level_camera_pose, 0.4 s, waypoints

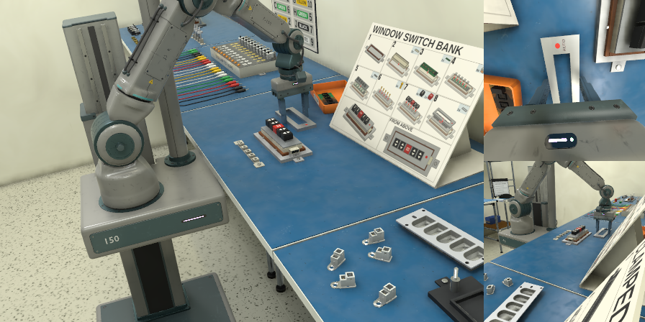R 85 586 1426, 1 100 0, -94 1 -34, 58. Base. Camera 601, -5 45 89, 99 12 0
R521647606501600500406501466058 B500500500

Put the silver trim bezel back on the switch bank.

R521641606501600500406501466048
